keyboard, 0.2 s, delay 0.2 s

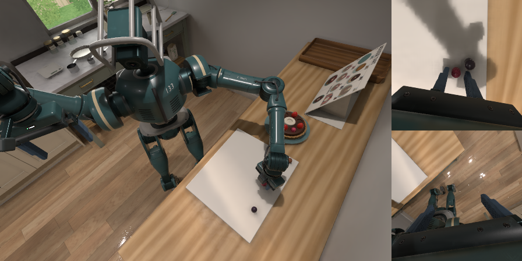R -389 363 252, 0 100 0, -92 0 -40, 110. L 220 802 286, 0 100 0, 45 0 -90, 36. Base. Camera 833, -9 80 60, 99 11 0

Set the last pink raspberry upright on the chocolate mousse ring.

L> x17
